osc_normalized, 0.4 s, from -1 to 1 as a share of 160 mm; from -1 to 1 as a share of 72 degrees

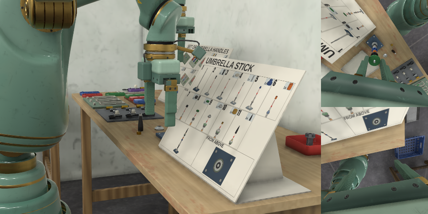R 291 -407 161, 0 0 -100, 0 -100 0, 110. L 471 -62 253, 0 -1 -100, -57 82 -1, 32. Base. Camera -28 -1226 353, 36 91 -19, 93 -36 1

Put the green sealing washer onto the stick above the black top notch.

[0.000, 0.000, 0.000, 0.000, 0.000, 0.000, -1.00, 0.000, 0.000, -0.127, 0.000, 0.000, 0.000, 0.56, 0.000, 0.000, 0.000]
